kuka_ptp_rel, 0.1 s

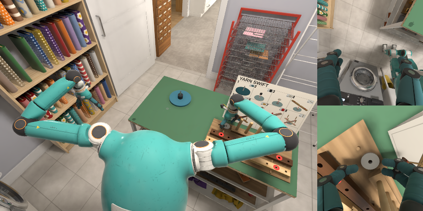R joints 80 101 -61 113 -85 76 -102, 443 -409 35, 2 -2 -100, 72 -69 3, 48, tips 0 -33 129, 12 32 130, -12 32 130. L joints 124 129 -76 127 -64 102 -61, 301 428 210, 0 0 -100, 0 -100 0, 126, tips 0 75 145, 12 -74 147, -12 -74 147. Torso joints 384. Base. Camera -248 -149 955, 64 17 -75, 21 -98 -5

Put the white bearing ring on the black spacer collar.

R: PTP_REL {A1 -0.72, A2 -0.39, A3 -0.38, A4 -0.09, A5 -0.71, A6 -0.91, A7 0.18}
R: GRIP(48.5)
